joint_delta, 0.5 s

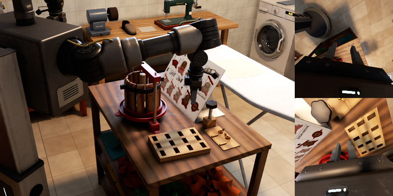R joints 106 46 -126 90 -66 11 13, 542 -414 975, -1 0 -100, -86 -51 1, 22. L joints 133 42 -124 121 -72 25 -90, 451 311 1147, 0 0 -100, 96 29 0, 44. Torso joints 804. Base. Camera -596 -897 1681, 73 47 -50, 54 -84 1

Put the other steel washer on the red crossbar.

R384570517332548493456500 L501500500500499501500500 T499
